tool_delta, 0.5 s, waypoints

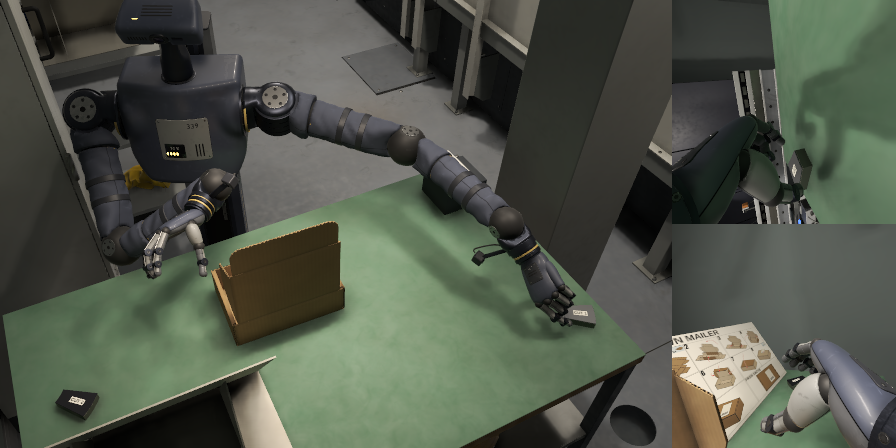R -315 976 829, 13 49 -86, -79 -47 -39, 83, tips 15 -2 124, 21 95 126, 4 96 126, -13 97 122, -27 94 107. L 486 1114 839, 76 64 -8, 10 0 100, 40, tips 15 -9 125, 15 -85 125, 6 -43 75, -10 -40 67, -22 -39 60. Base. Camera 1150, 0 71 70, 100 0 0

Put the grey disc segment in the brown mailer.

R501500500t500500500i500500500m500500500r500500500l499503498 L509500523500500500499t500501500i500500500m500500500r500500499l501500500 B500500500
